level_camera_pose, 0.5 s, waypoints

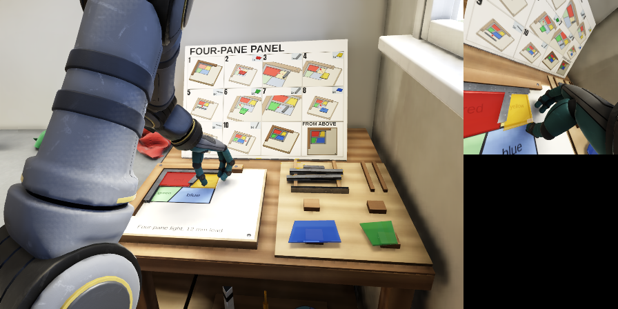R -64 367 647, 0 100 0, 84 0 54, 30, tips 13 18 105, 20 61 105, 5 60 105. Base. Camera 1269, -3 44 90, 100 7 0
R484592412500600500584500554030t500500500i500500500m500500500 B500500500

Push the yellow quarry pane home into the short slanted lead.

R483594412500600500585501553031t500499500
